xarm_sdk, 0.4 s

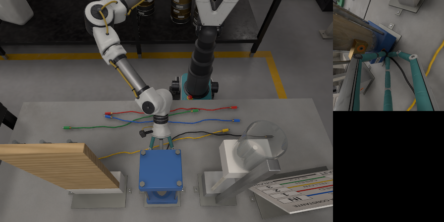R 728 -222 829, 66 4 -75, -75 -5 -66, 8, tips 0 -17 200, 7 1 199, -8 1 199. Base. Camera 980 -196 1738, -50 -2 -87, -4 100 0
arm.set_servo_cartesian([727.9, -221.9, 829.1, -139.0, 0.0, -86.5])
arm.set_gripper_position(40)
arm.move_thumb(0.0, -16.7, 199.6)
arm.move_index(7.2, 0.9, 198.7)
arm.move_middle(-7.5, 1.0, 198.8)
base.move(0.0, 0.0, 0.0)

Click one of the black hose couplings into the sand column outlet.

arm.set_servo_cartesian([725.5, -222.7, 837.3, -139.1, 0.0, -86.5])
arm.set_gripper_position(123)
arm.move_thumb(0.0, -16.6, 199.5)
arm.move_index(16.7, 10.4, 199.1)
arm.move_middle(-16.0, 10.0, 199.3)
base.move(-0.2, 0.0, 0.0)
